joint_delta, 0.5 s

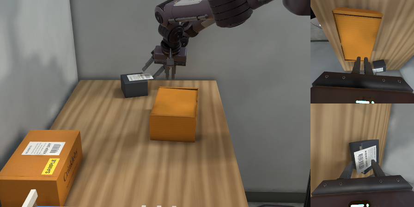R joints 32 32 -26 31 -34 4 112, 644 -397 871, 66 25 -70, 66 24 71, 54. L joints 68 22 -89 78 -57 -5 47, 515 -25 1003, 4 -42 -91, 100 -2 6, 10. Torso joints 931. Base. Camera 411 1287 1501, 11 -90 -42, -99 -11 -2

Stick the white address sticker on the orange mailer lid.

R518491491470501509489463 L529511530462475567472490 B500500500
